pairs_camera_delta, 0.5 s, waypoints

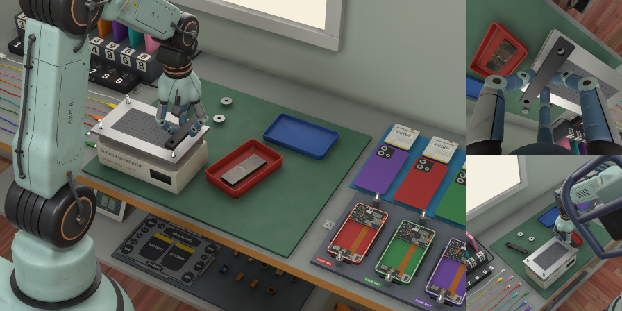R -109 -61 1682, 2 74 67, -86 -32 39, 24, tips 0 -23 146, 14 11 144, -15 11 145. Base. Camera 1222, -2 -75 -66

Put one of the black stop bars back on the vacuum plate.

position x=-1 y=+5 z=+5 rotation rx=-0.1 ry=+0.0 rz=+0.0 grip=-14 thumb thumb_x=+0 thumb_y=+6 thumb_z=-2 index index_x=-2 index_y=-5 index_z=-1 middle middle_x=+3 middle_y=-3 middle_z=-2 | base forward=+0 left=+0 turn_left=+0.0
